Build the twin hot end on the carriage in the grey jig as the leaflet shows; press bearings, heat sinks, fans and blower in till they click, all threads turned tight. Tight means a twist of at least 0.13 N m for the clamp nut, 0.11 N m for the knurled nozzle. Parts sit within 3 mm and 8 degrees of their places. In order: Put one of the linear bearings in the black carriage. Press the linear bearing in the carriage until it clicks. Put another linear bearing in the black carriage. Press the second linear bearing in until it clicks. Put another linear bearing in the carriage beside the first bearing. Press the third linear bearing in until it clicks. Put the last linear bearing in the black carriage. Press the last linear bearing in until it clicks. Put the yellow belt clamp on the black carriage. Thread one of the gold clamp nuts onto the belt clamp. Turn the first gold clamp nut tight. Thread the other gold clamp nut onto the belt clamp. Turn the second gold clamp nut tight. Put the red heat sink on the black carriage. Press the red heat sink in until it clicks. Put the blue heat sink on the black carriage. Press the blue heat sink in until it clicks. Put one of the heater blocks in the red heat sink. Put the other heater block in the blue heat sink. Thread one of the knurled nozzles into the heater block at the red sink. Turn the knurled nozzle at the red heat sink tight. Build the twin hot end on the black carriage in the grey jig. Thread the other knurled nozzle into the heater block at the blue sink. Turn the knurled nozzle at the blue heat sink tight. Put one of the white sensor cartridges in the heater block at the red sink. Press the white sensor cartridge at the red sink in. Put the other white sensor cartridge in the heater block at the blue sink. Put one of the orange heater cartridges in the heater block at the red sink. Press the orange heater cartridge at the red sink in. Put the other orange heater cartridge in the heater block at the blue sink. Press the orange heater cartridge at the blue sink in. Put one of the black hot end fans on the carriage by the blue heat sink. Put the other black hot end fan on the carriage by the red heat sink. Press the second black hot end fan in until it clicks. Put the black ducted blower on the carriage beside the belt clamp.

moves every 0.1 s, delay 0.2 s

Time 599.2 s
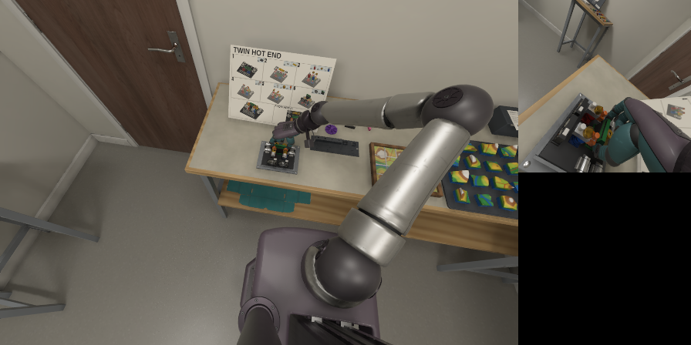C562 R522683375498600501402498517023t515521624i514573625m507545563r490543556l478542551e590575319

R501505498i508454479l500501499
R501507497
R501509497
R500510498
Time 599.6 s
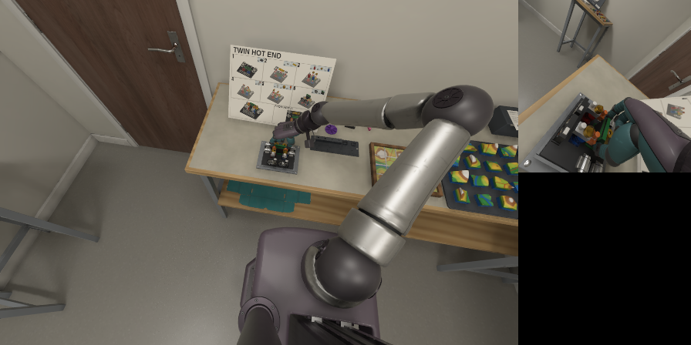C562 R522683375498600501402497517022t515523624i515575625m507545563r490543556l478542551e591575319

hold
hold
R499502499t504534487i505463487
R498497499t501512497i501487498
R498497499t500499500i499501500
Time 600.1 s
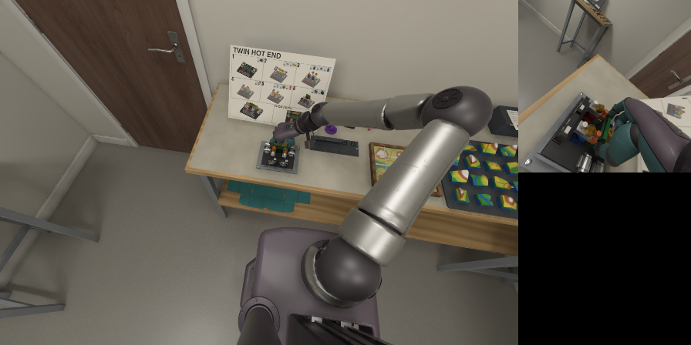C562 R522684376497600502402497517022t515524624i515575625m507545562r489543556l478542551e591576320

R498497497t498497500i497503500
Rt499497500i499506500
R499496499t499492500i499508500m500499505r500499504l500498503
R500488499t500492500i500504500m500499506r500499503l500499503
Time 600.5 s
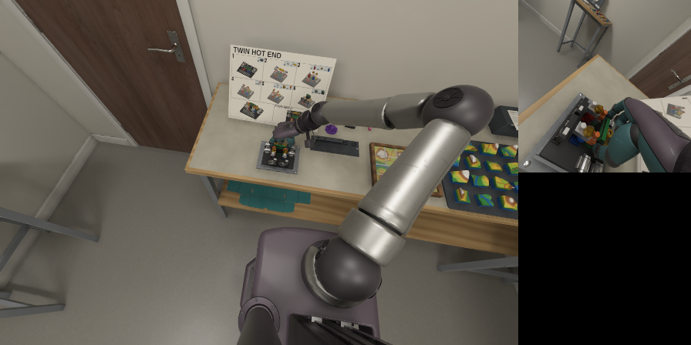C562 R522683375498600501402497518026t515520624i515577625m507545562r489543556l478542551e591575319

R500477499t500495500i500499500m500500506r500498507l501498506
R501461499t500499500m500500506r500499504l501499502
R502450497t500501500m500500505l501498504
R510448491m500499505r500500502l501499503
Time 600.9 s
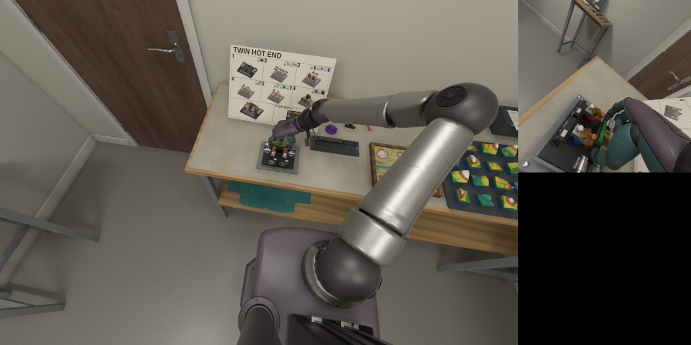C562 R522679375498600501402498517036t515512624i515582625m507544568r490541559l478541554e590572318

R517452484t500501500
R521463481r500500502
R518474483r500500502l500500501
R511486489
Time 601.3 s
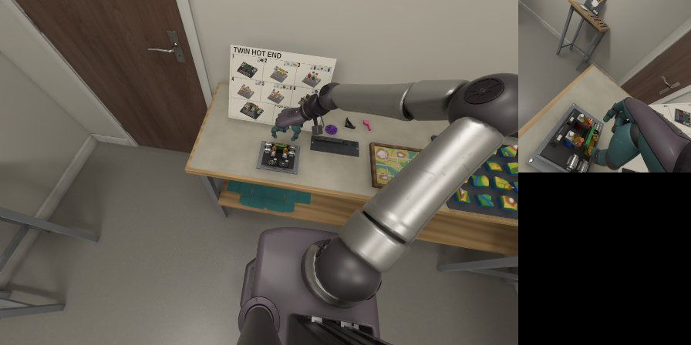C562 R525662373498600501402498517034t515513624i515580625m507543574r490540564l479539558e590561308

hold
Rr500500501
hold
hold
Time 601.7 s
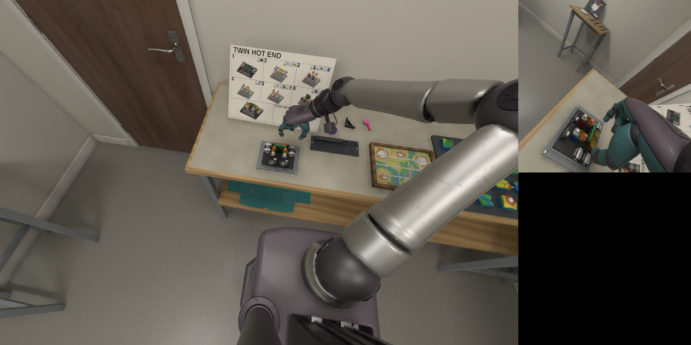C562 R529655369498600501402497518033t515513624i515580625m507543574r490540565l478539559e592556301

hold
hold
hold
hold
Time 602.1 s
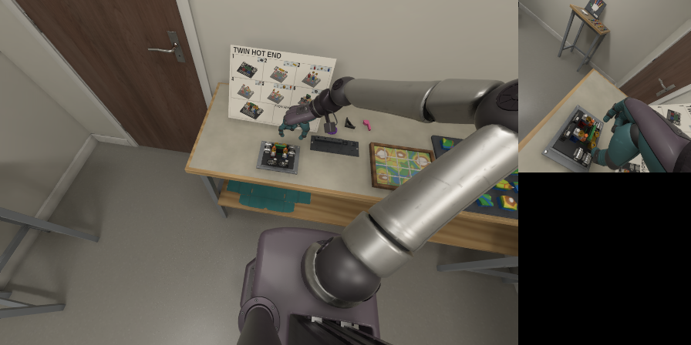C562 R530655369498600501402498517033t515513624i515580625m507543574r490540566l478539559e592556301

hold
hold
hold
hold
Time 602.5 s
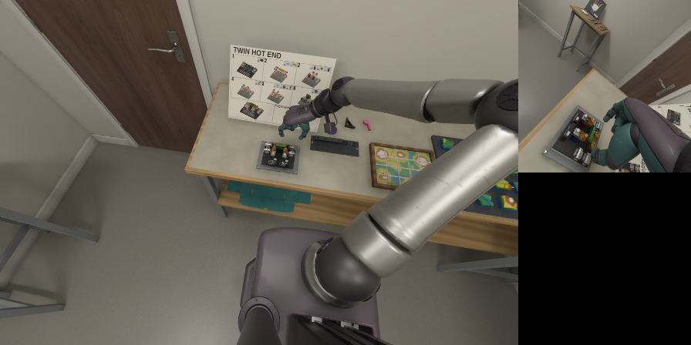C562 R530655369498600501402498517033t515513624i515580625m507543574r490540566l478539559e592556301

done
